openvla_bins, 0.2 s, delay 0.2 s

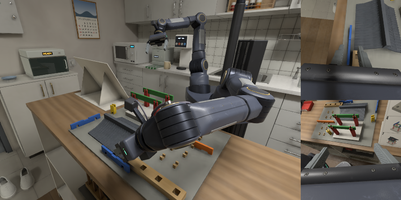R 33 -312 925, -18 89 -43, -91 2 42, 110. L -78 140 437, -57 41 71, 66 -29 70, 32. Base. Camera 1269, 1 -92 -38

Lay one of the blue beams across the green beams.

128 128 128 128 128 128 255 128 128 128 130 128 130 74 128 128 128
